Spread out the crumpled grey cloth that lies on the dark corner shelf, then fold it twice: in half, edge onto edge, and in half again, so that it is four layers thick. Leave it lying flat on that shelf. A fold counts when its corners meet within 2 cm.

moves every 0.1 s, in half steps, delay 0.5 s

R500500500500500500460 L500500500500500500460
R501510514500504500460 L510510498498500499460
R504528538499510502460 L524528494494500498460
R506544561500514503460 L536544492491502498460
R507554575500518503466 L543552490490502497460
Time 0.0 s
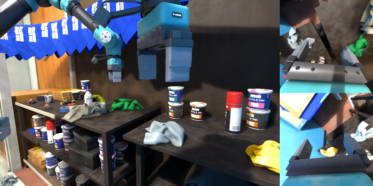C508 R508502316499600500462500593094 L468510437501600500462500593094

R506558582500520503500 L547556488488500495460
R506560585500522503500 L550560488488500495460
R508562586500522503500 L551562486488502495460
R508562586500522503500 L551562486488502495463
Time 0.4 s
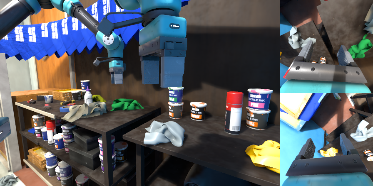C508 R509506321499600499467500594069 L471514436502600497462503593068

R506560585502520504500 L550560485488502495500
R508562586502522504500 L551560486488502495500
R508562586500522503500 L551560486488502495500
R508560586500520503500 L551560486488500495500
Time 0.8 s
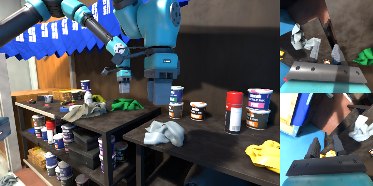C508 R510519339496600500482500598040 L482526433505599489463512592032

R508562583500520503500 L551560486488500495500
R506562585500522503500 L551560486488502495500
R506560582502522501500 L549558489488502495500
R507554575502518501500 L543554490488502495500
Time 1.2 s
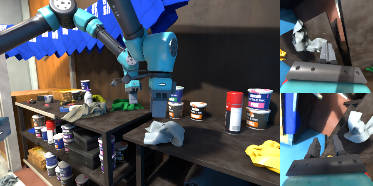C508 R512533358493600500499499600040 L493540430507598480465521591000

R506546566500516503500 L538546490491500495500
R504536551500514503500 L531536492493500496500
R502524531 L521522494
R502510513501502498500 L510510498
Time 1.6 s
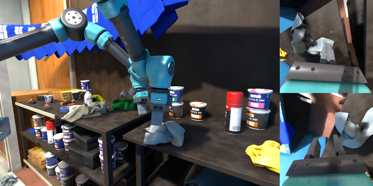C508 R514546377491600501515500599040 L504553427510595471467530589000

L503500500
hold
hold
R496510499500508500500 L500512500
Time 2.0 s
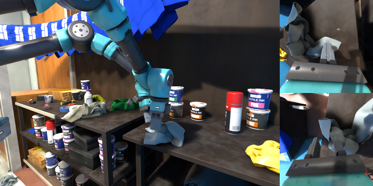C508 R515556390489599502526500597040 L512563425512593465469537587000

R490526497500522500500 L502530501
R490536497500522500500 L503540500
R491536498 L503540500
R496526499 L502530501
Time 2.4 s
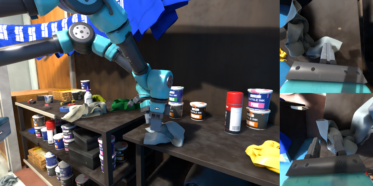C508 R515556391490599503526500596040 L513563425512593465469537587000

R497512500
hold
R500500500
hold
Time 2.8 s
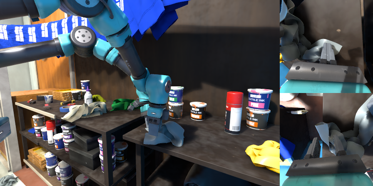C508 R514562390491599504538500592040 L513569425512593465469537587000

R500500500500500500460
R500502500
R500504497
R500506497 L499504502
R498506499
R498508499
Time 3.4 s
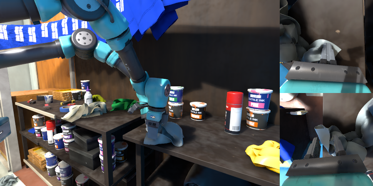C508 R513564390491599504538500593040 L513572425513593465469537587000

R498510499
R498508499
R500506500
R500504500
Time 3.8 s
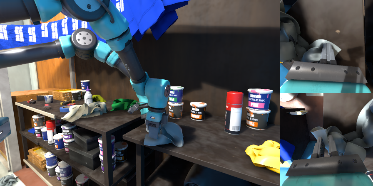C508 R513565390491599504538500592011 L513572425513593465469537587000

R499504502 L500502500
hold
R500502500
hold
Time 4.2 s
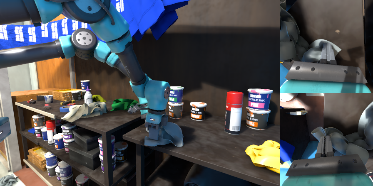C508 R513567389491599504538500593002 L513572425513593465469537587000

hold
R501500498
R507498495502494501500 L494502498498496499500
R513496490503484500500 L490502494498492499500
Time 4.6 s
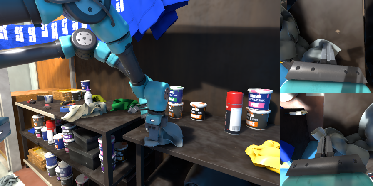C508 R513568390491599504538500593002 L513572425513593465469537587000

R520492486503476500500 L487502491497490500500
R526490482504472498500 L486502488497488500500
R533490480504470498500 L483502486497486500500
R538490477504468498500 L479500485497484497500
R541490474506468500500 L477500483497482497500
R545492472506470500500 L476502482496480499500
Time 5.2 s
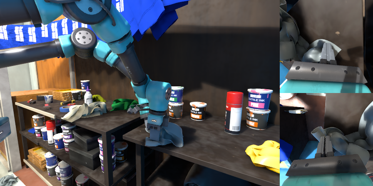C508 R514567388490599505533499595002 L512572425514592465467538586000

R548496472504470498500 L476502482496480499500
R548498472504468498500 L476502482496480499500
R548500472504468498500 L477502480497480497500
R546500474504470498500 L477502480497480497500
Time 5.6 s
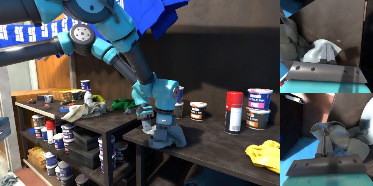C508 R521565384490599506510495599002 L509571422519592464458540582000

R549500474505470497500 L476502482497480497500
R549502474507470498500 L477502480497480497500
R546502474504468498500 L477504480496480499500
R548502472504468498500 L477504480496480499500
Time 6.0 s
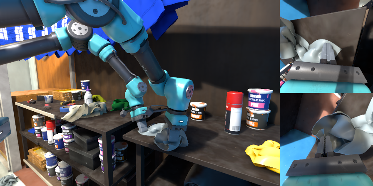C508 R531564378489599507487491599002 L504571418526590465447543573000

R548504472504468498500 L477504480497480497500
R546508471504470498500 L477504480497482497500
R543510474504470498500 L477506480498482499500
R541510474504468498500 L479506482498482499500
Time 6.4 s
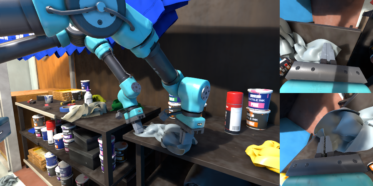C508 R542564372488599509464487592002 L499571414533589468438546563000

R535510477506468500500 L482508484497484497500
R531508482506470500500 L485508487498488499500
R524508484504476498500 L486508488498490499500
R518504489503482497500 L488508490498492499500
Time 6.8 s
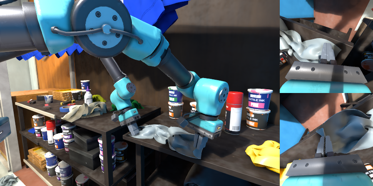C508 R552565366487599509443485581002 L494571411539587471430549552000

R510502495501490498500
R504500498
L498508496499500502500
hold
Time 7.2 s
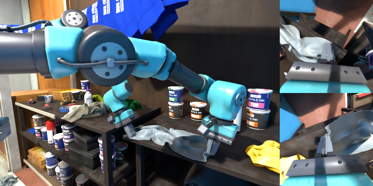C508 R560567361485598510425482564002 L490571408545586475425551543000

hold
R511504493507494492500
R519504487516490485500
R523504483520488480500
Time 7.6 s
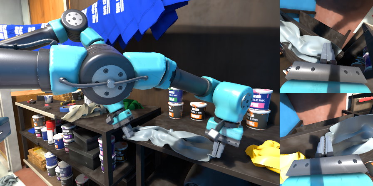C508 R562567359486598510420482557002 L489571407546585477424552540000

R523504483520488480500
R521504484520488480500
R519504484516490482500
R511502491509494489500
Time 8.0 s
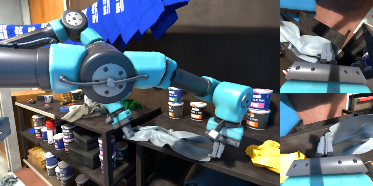C508 R563568359488599512419483556002 L489571407546585477424552539000

hold
hold
hold
hold
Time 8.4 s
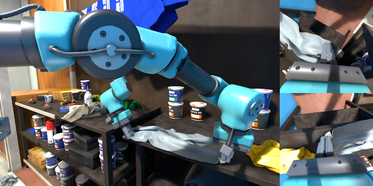C508 R568569355501597526412488546002 L489571407546585477424552539000

hold
R501498498500500500538 L501494496503512503540
L502482494505524504500
R503496497500500497500 L502476494506526505500
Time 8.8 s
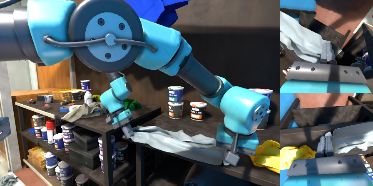C508 R569569354504595530410491543002 L489571407546585477424552539000

R504494495 L500478497509524508500
R505492494500498497500 L498480496511522509500
R505492494500498497500 L497488497511520509500
R507492492500500497500 L495490496513516509500
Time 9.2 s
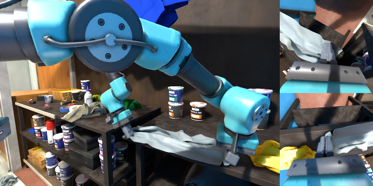C508 R569569354504595530410491543002 L489571406545586476425551542004

R507492492498500496500 L495492496513514509500
R505492491498500496500 L494492495512514508500
R499490492498498496500 L496494499512512508500
R495488488498494496500 L497496497512510505500
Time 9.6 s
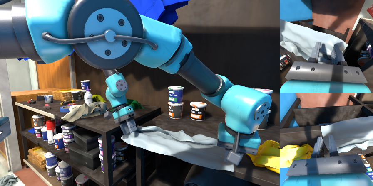C508 R570568353506595530410492543021 L489566405535590473432544558039

R492486488497492495500 L497496495513508503500
R492486488497494495500 L495496496513508503500
R488488487497490492500 L494498498516512503500
R482488482495484490500 L494498498520516501500
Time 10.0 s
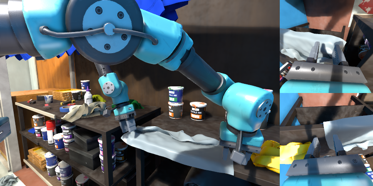C508 R571566351508595529410495542040 L487564404526594478437534570040

R479488482495480488500 L494496495521520500500
R479494487496476483500 L492496493525522498500
R482498493496474480500 L491496495528522498500
R485500495496474480500 L491496495527522499500
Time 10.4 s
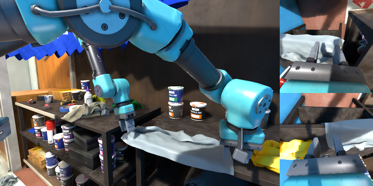C508 R570563349511596528408499538040 L486563403521597486441524577040

R488500495497474479500 L492498493526524501500
R490500494497474479500 L492500493527524502500
R491500495500474479500 L492500493528522501500
R490500497500474479500 L492500493528522501500
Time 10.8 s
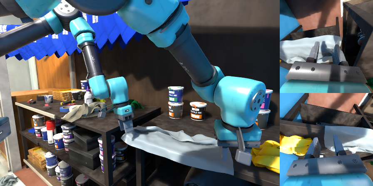C508 R566561345516595526403510524040 L485563402520598500452510587040

R490502497500474479500 L493500496528520501500
R493502496500474479500 L493500496528520501500
R494504498501474480500 L493502496529520503500
R493502499503474479500 L495502496529520503500
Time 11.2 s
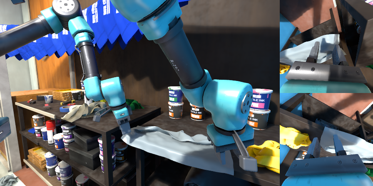C508 R563561344526593528403526504040 L483562401521596517468491594040

R495502496504474477500 L495504496529522503500
R495504496504476477500 L494504498529522503500
R494504498504476477500 L494504498529520503500
R493504499504476477500 L495504496529520506500
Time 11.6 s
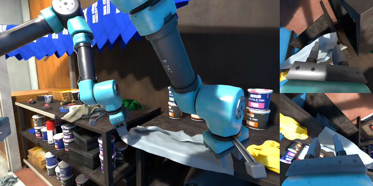C508 R561561343534588534410541485040 L481562400525591534483470594040

R494504498505476478500 L497502497529520509500
R496504499507476477500 L497504497529520509500
R497506500507478477500 L496504499528518508500
R498508499508478475500 L496506499528518511500
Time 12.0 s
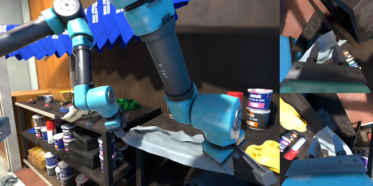C508 R560562342541580543423556469040 L480563399529582549499449586040

R497506500508478475500 L497504497529518512500
R498506499508480475500 L498504496528518513500
R498504499508484478500 L498504499524514512500
R498502499505492488500 L499502502513508506500
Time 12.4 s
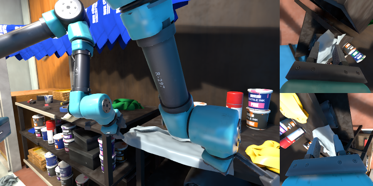C508 R558562342546571554441569459040 L479564399533572561515432572040

hold
R499500502 L500500500
hold
R503506503505500497504 L499508504503498497504
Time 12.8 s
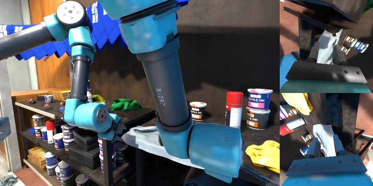C508 R558564342548559565462581455040 L478565398536561570530421553040

R511522509515498489500 L500528516513498490500
R517538514524500484500 L503546524523498485500
R518540516530500481500 L505552528524498484500
R520532520523500483500 L510544535520498486500
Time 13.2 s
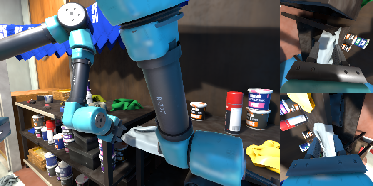C508 R558564342549555568468584455040 L478565398537558573534419547040

R522516530513500490500 L523522544512500492500
R521496531 L526496541504500498500
R511484518 L513470519
R505478504 L500462500
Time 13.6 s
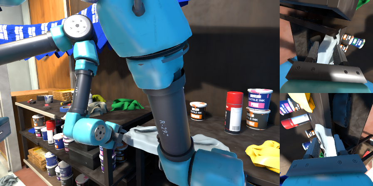C508 R560570344553541575476591467044 L479572402540546579527411538044

L495478496
L498494499
hold
R500500500
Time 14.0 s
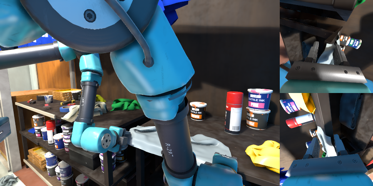C508 R565572350555531578482595475044 L483575410541538583522408531044

R500500500500500500460 L500500500500500500460
R498502499500500500460 L498504499500500500460
R497508495500500500460 L497508495500500500460
R497508495500500500466 L497508495500500500465
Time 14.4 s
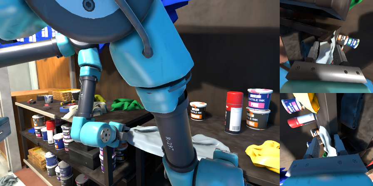C508 R565570350555531578482595475044 L482570410542538583522408531044

R497506497 L498504496
R498504499 L498504499
R500504497 L497504497
R500504497 L497504497
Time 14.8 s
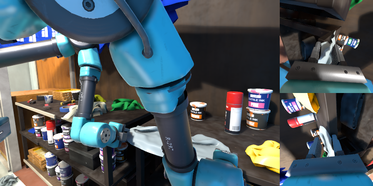C508 R565570350555531578482595475029 L482571409542538583522408531030

R498504499 L497506497
hold
L498506499
hold
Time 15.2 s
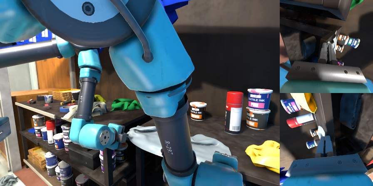C508 R564571349555531578482595475002 L482572408542538583522407531002

hold
R503470503497500503500 L502476501495500503500
R508440507496500505500 L505444504489502507500
R511418512495500506500 L511420509486502507500
R514412517496500507500 L515410516489502507500
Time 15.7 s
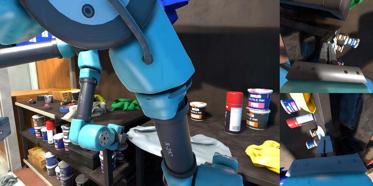C508 R564572349555531578482595475002 L481572408542537583522407530002

R525410529496502505500 L525412529489502507500
R534420540 L536420544486502507500
R541430554497502500500 L544430556486502507500
R544438559498504499500 L549436560486502507500
